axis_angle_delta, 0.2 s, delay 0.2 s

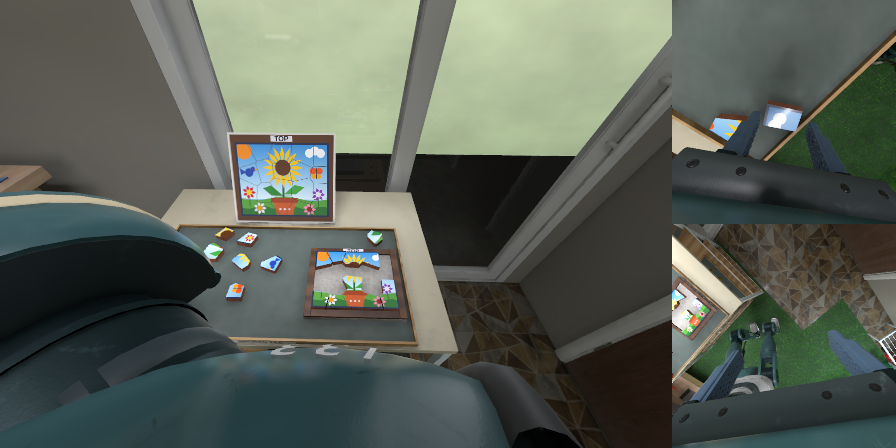R 361 -316 1281, 0 0 -100, 0 -100 0, 110. L 76 520 830, 0 0 -100, -52 -85 0, 59. Base. Head 32 46. Camera 97 43 1369, 59 37 -72, 53 -85 0

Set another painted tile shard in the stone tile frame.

right position: 0.0 0.0 0.0
left position: -0.3 0.3 -0.3; rotation: 0.34 0.54 -0.77 0.2
base: 0.0 0.0 0.0
head: -0.1 -0.1
